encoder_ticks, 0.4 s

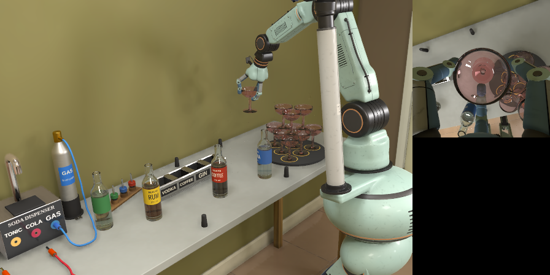R joints 0 10 103 3 34 127, 548 7 293, 42 3 -91, -56 -78 -28, 64, tips 0 -46 146, 39 24 147, -25 15 147. Torso joints 276. Base. Camera -843 1147 776, 79 -51 -35, -56 -83 -6
2047,2163,3218,2077,2439,3488,64,0,-46,146,39,24,147,-25,15,147,276,0,0,2048

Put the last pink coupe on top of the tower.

2151,2074,3292,2073,2461,3522,50,0,-41,146,35,20,147,-21,12,146,276,0,0,2048
